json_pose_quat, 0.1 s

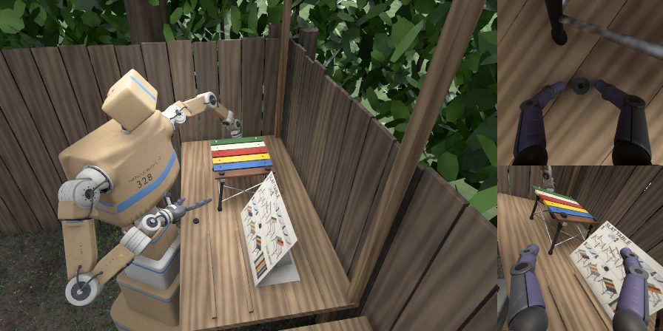R 274 2 292, 23 95 -22, 91 -13 39, 126, tips 0 -74 146, 0 74 147. L 229 687 21, 38 -16 -91, -37 -93 0, 45, tips 0 31 146, 0 -31 146. Base. Camera 790 -780 1151, -27 75 -60, 94 35 1
{"right": {"position": [0.274, 0.002, 0.292], "rotation": [0.279, -0.503, -0.596, -0.560], "gripper": 0.126, "thumb": [0.000, -0.074, 0.146], "index": [0.000, 0.074, 0.147]}, "left": {"position": [0.229, 0.687, 0.021], "rotation": [0.041, 0.959, -0.186, 0.208], "gripper": 0.045, "thumb": [0.000, 0.031, 0.146], "index": [0.000, -0.031, 0.146]}, "base": [0.000, 0.000, 0.000]}

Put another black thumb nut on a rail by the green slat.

{"left": {"position": [0.230, 0.687, 0.018], "rotation": [0.040, 0.959, -0.187, 0.208], "gripper": 0.046}}
